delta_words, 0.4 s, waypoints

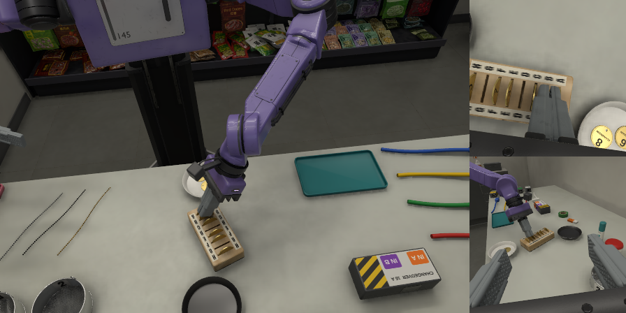R -455 444 409, 95 18 -24, -22 -12 -97, 94. L -93 633 407, -44 87 -23, -47 0 88, 1. Camera 692, -3 75 66, 100 5 0

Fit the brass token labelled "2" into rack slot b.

R right 0 L down 9 close 1
